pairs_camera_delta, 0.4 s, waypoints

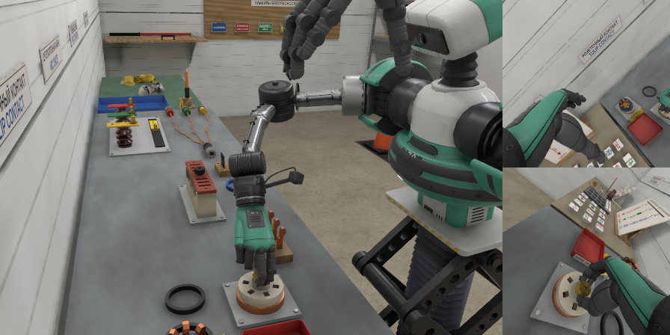R 19 213 844, -3 92 40, 18 39 -90, 22, tips 16 28 124, 24 66 125, 6 66 125, -10 41 57, -22 42 51. L 99 -105 424, -2 92 39, 99 -3 12, 96, tips 15 12 123, 21 -106 124, 4 -106 125, -13 -107 122, -28 -104 102. Base. Camera 591, 2 -92 -39

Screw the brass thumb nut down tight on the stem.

R: position x=-1 y=+0 z=-1 rotation rx=-1.5 ry=+34.1 rz=+14.3 grip=-14 thumb thumb_x=+1 thumb_y=+19 thumb_z=-6 index index_x=-2 index_y=-9 index_z=-3 middle middle_x=+0 middle_y=-9 middle_z=-3 ring ring_x=+0 ring_y=+2 ring_z=-1 little little_x=+0 little_y=+0 little_z=+0 | L: position x=-1 y=+1 z=+0 rotation rx=+0.2 ry=-0.5 rz=+0.0 | base forward=+0 left=+0 turn_left=+0.0
